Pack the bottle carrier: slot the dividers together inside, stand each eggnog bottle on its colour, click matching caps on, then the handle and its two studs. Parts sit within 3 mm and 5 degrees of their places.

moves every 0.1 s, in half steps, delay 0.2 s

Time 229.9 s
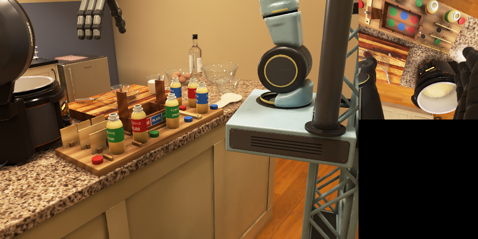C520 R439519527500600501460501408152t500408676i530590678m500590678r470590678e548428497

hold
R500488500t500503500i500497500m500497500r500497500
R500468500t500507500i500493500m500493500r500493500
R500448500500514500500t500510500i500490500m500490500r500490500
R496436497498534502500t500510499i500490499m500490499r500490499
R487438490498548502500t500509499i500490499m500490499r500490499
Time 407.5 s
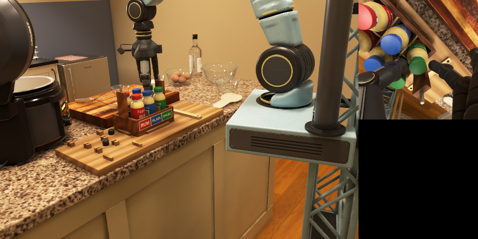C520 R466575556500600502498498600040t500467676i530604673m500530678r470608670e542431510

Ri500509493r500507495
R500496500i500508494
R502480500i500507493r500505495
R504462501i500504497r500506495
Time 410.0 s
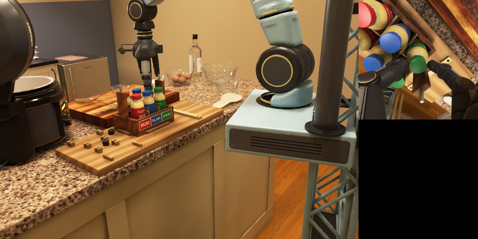C520 R467575556500600502498498600033t500471676i530625656m500527678r470625657e542431510

Rt500517494i500493506m500474490r500494505
Rt500522492i500493506m500468486r500491507
Rt500522492i500492506r500493506
Rt500523491i500492506m500468486r500495504
R500496500t500522492i500492506m500469487r500497502
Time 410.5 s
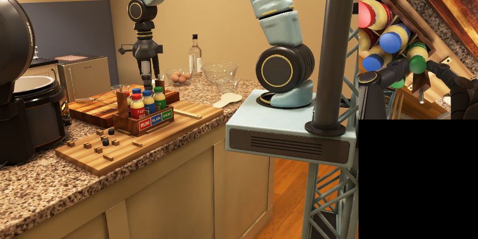C520 R467575556500600502498498600027t500473675i530619661m500523677r470616665e542431510

R500494500t500521492i500492505r500497502
R500492500i500492505m500470487
R500492500t500519493i500492505m500471488r500498501
R498494500i500492505m500472488r500498501
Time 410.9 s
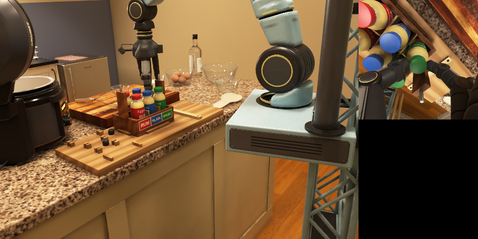C520 R467574556500600502498498600027t500474675i530610668m500523677r470609669e542431509

Rt500518494i500492504m500472489r500497502
R498498500i500495502m500473489r500496502
R498500500
R498502498t500517494i500497501
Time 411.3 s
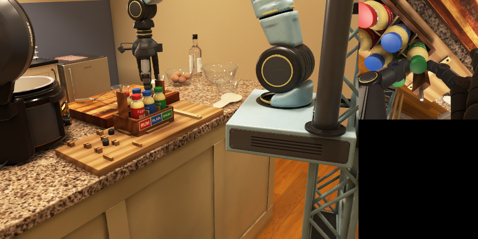C520 R466574556500600502498498600027t500474675i530600674m500524677r470607671e543431509

R498504498m500474490r500497502
R498508500t500513496i500498501m500480493
Rt500504499i500501500m500493498r500499500
Rt500499500i500502499m500499500r500501499
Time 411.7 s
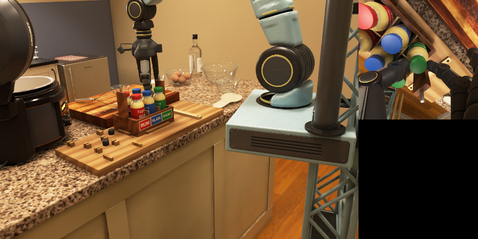C520 R466574556500600502498498600027t500474675i530596676m500524677r470603673e542431509

Rm500501500
hold
Rt500499500m500501500
Rt500497500m500502500
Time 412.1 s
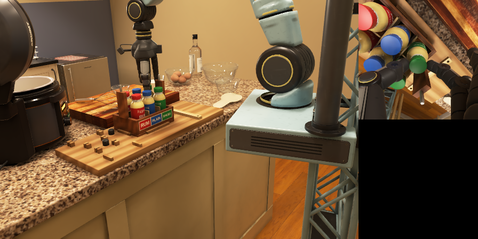C520 R466575556500600502498498600031t500471675i530597675m500526678r470602673e542431510

Rt500496500m500504500
Rm500503500
hold
Ri500507497r500506497
Ri500517491m500501500r500514491
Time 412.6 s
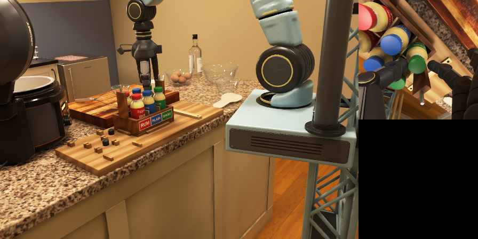C520 R466575556500600502498498600038t500468675i530597675m500529678r470602673e542431510

Ri500519488m500502500r500514490
Ri500514490r500511492
Rr500510492
R500496500500498500500i500506495r500507494
R500484498500490500500r500504496
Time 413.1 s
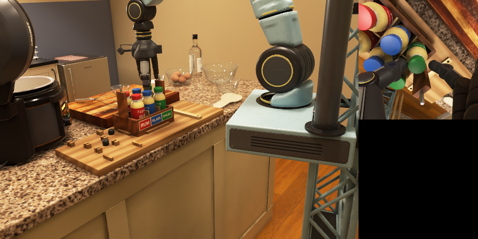C520 R466575556500600502498498600040t500467675i530614666m500530678r470617664e542431510

R497470495500478500500r500503497
R488462486500460500500r500505496
R479464476500444500500i500506495
R471474469500436500500r500503497
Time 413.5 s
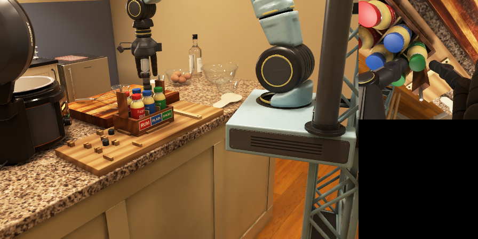C520 R466572556500600502490498600040t500467675i530615665m500531678r470621661e543430509

R467482464500434500500
R466490462500434500500i500505496
R466494460500436500500i500505496
R466496460500436500500i500505496e494504511
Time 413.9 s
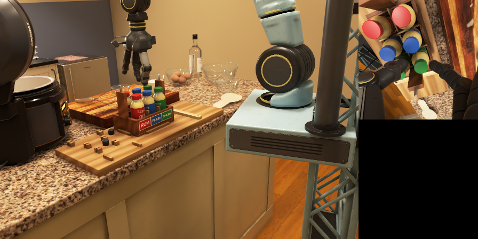C520 R460566550499600502450498586040t500467675i530618663m500531678r470625657e545430507

R466496460500436500500i500504496
R466496462498436500500
R466498462498438500500i500503497
R471498469500446502500i500505496
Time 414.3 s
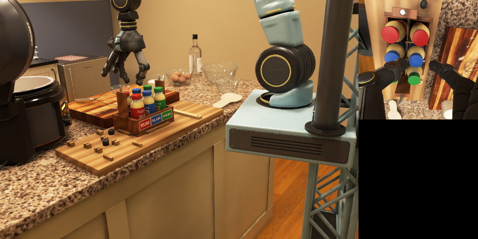C520 R453565542499600502416498554040t500467675i530622659m500531678r470625657e544430509

R479498476500460502500
R490498488500478500500i500503497
R495500495
hold
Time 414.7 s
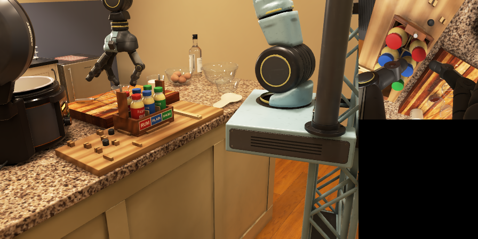C520 R447564535498600501402498519040t500467675i530624657m500531678r470625657e541431510

hold
R502516502
R502534502
R500544502
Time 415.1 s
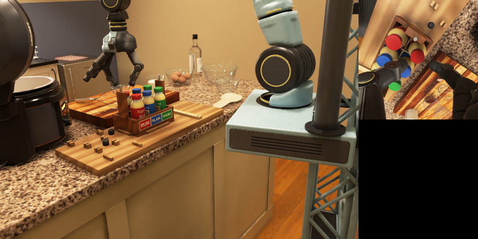C520 R447564535498600501401498515040t500467675i530625657m500531678r470625657e541432510

R500540500
R500530498
R500516500
R500506500
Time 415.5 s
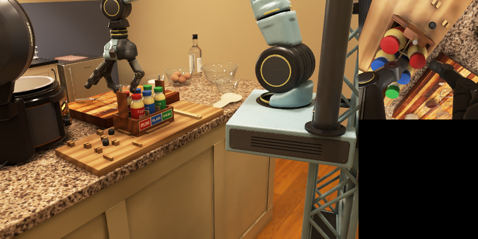C520 R447572535499600500401499516040t500467675i530625656m500531678r470625657e537433513

hold
hold
Rt500501500m500499500
Rt500504500m500496500
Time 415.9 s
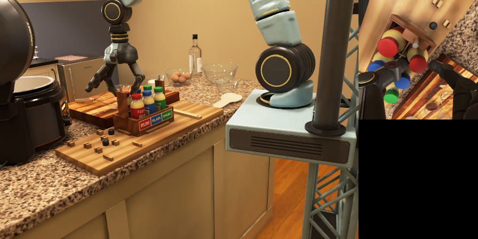C520 R447574535498600500401498516040t500467675i530625656m500531678r470625657e536434513

hold
Rt500504500m500496500
Rt500504500m500496500
Rt500502500i500499501m500497499r500499501
Rt500510497i500494505m500484495r500495504
Rt500518493i500493506m500472488r500493506
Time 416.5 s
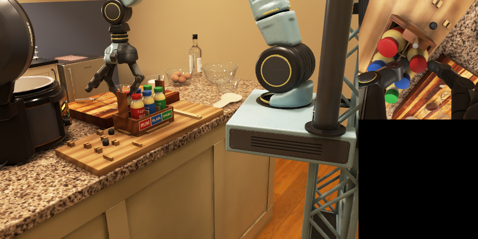C520 R447574535498600500401498516032t500472676i530625656m500526678r470625657e536434513

Rt500522491i500493506m500467485r500492506
Ri500492506m500469486r500492506
Rt500523492i500492506m500467486r500492506
R500494500i500492506r500492505
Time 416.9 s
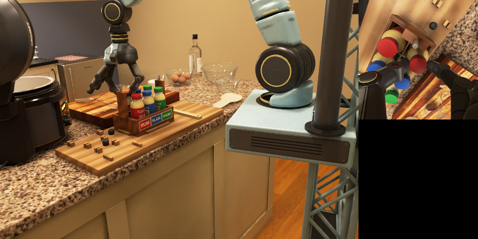C520 R447575535498600500401498516027t500473675i530618663m500524677r470617663e536434513

R500492500i500492505r500492505
R500492498t500521492i500492505r500492505
R500494498t500520492i500492505m500468486r500492505
R500496498t500519493i500492504m500470488r500492505
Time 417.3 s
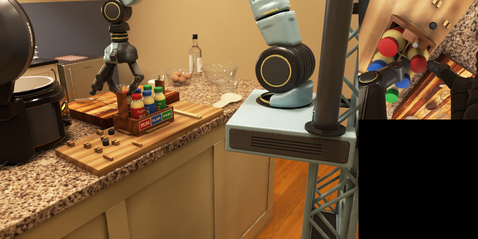C520 R447574535498600500401498516027t500474675i530608670m500524677r470608669e536434513

R500496498t500518493i500494503m500471488r500492504
R503500496i500496502m500472489r500494503
Rt500517494i500496502
R500504498
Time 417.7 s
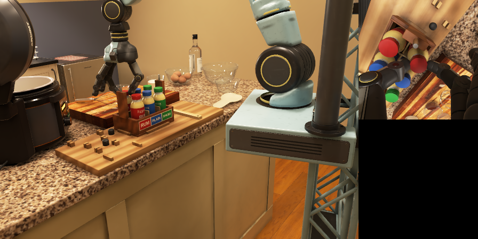C520 R447573534498600500401498516027t500474675i530599674m500524677r470598675e537434513

R500508500t500513496i500498501m500479493r500499500
Rt500504499i500501499m500493498
Rt500499500i500502499m500501500r500501500
hold
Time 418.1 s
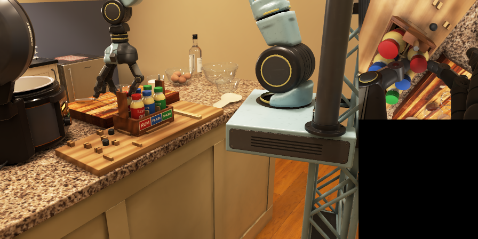C520 R447575534498600501401498516028t500474675i530596676m500525677r470595676e536434513

Rr500501500
Rt500499500i500501500m500500499
Rt500497500m500502500
Rt500496500m500503500
Rm500503500
Ri500508495r500509495
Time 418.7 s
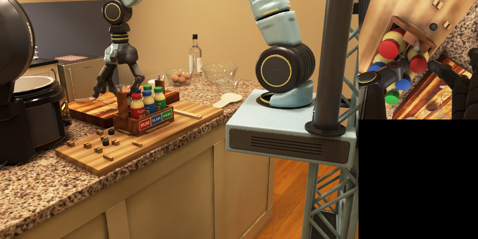C520 R447575534498600500401498516034t500471675i530599675m500528677r470597676e536434513

Ri500514491r500516491
Rt500499500i500516490r500516490
Ri500516489r500516489
Ri500512491r500513490
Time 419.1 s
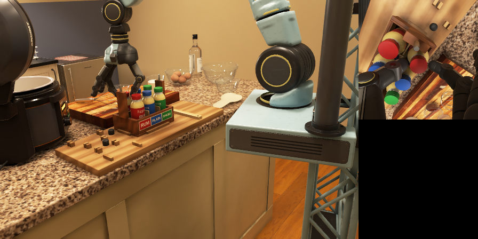C520 R447575534498600500401498516039t500468675i530608669m500530677r470608670e536434513

Rt500499500i500508493r500510492
R500496500r500506495
R500482500i500503497
R500466500i500504496
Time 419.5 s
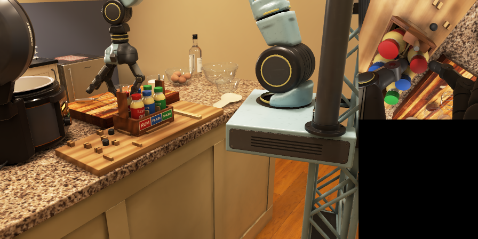C520 R447575534498600500401498516040t500467675i530622659m500530677r470622659e536434513

R500462500
R500468500
Ri500503497
R500494500
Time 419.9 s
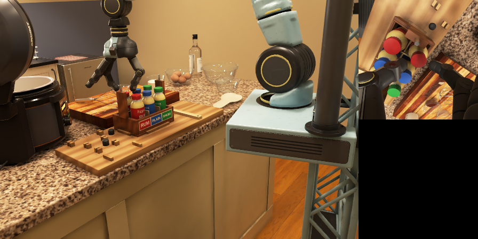C520 R447568534498600501401498516040t500467676i530621660m500530677r470624657e539432511

hold
Ri500503497
Ri500505496m500501501
Rt500491503m500509503
Rt500472507m500528506
Rt500453504m500543503
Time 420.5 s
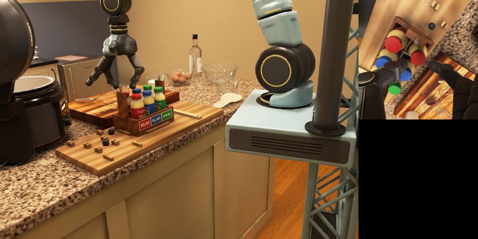C520 R447567534498600501401498516040t500467676i530620661m500530678r470624657e540432510

Rt500449498m500546498
Rt500464495m500535495
Rt500480494
hold
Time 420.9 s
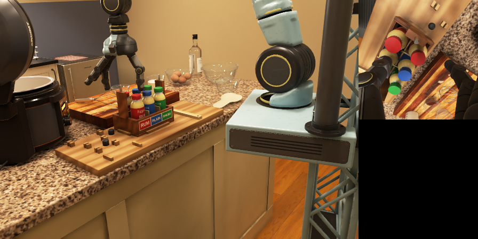C520 R447567534498600500401498516120t500427682i530623659m500571683r470624657e540432510

hold
R500480500500508500500t500499499m500499499
R504458503500518500500t500504499m500495499
R513438506500534502500t500507499m500492499
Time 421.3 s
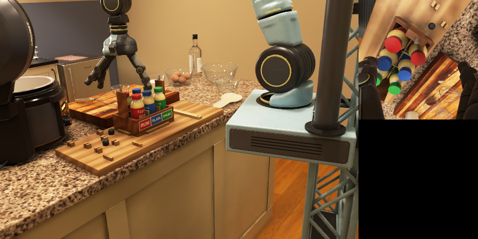C520 R447567534498600500401498516152t500409677i530623658m500590679r470624657e540432510

R529434511500548502500t500510499m500491499
R549446520500556500500t500510500m500490500
R569468527498558500500t500509500m500490500
R577494535498558500500t500508500m500489500
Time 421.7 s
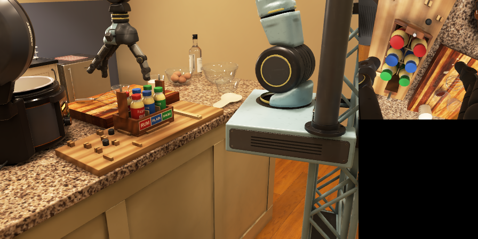C520 R450556535497600501407497537142t500416676i530623658m500581678r470624657e547429505

R579510535500558498500t500506499m500489500
R580524533500558498500t500506499m500489500
R578530531500558498500t500507499m500489500
R578532531500558498500t500508500m500489500
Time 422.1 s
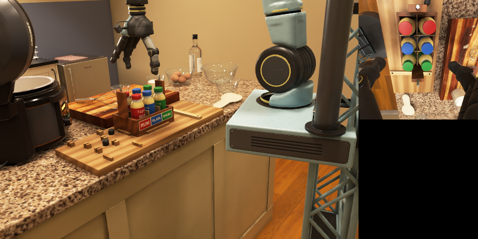C520 R465553542498600501430497572119t500426676i530623658m500568678r470624657e557426499

R576534532500558498500t500508500m500488500
R574538532502558500500t500509500m500488500
R572540530502556500500t500509500m500488495
R572544530500556498500t500509500m500488490
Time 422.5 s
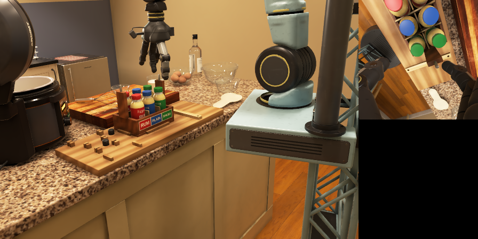C520 R481560548499600502466498594098t500433676i530623658m500555678r470624657e562425496

R566550529500558498500t500509500m500489486
R561558526500558498500t500509500m500490487
R555562523502558498500t500509499m500491492
R548570518502558498500t500510493m500491496
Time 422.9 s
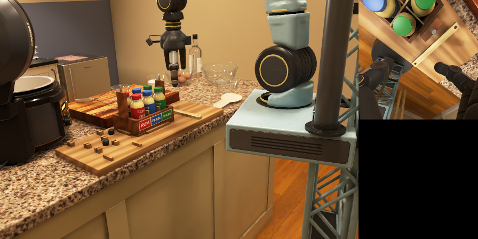C520 R495569554500600502507498600073t500443676i530623658m500539668r470624657e563425497

R538578516502558500500t500511488m500498499
R525582510502556500500t500512484m500496499
R515580506500552498500t500511488
R508570503500534498500t500510493m500497500e453520553
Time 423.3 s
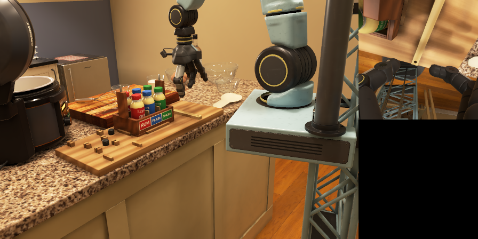C520 R505584558501600503547497588050t500456670i530623658m500529660r470624657e558427504

R504556501502516500500t500507497e464518545
R502532498t500498503i500501499m500498499e482510523
Rt500499503i500499501m500490496r500497502
Rt500496500i500502498m500501500r500500499
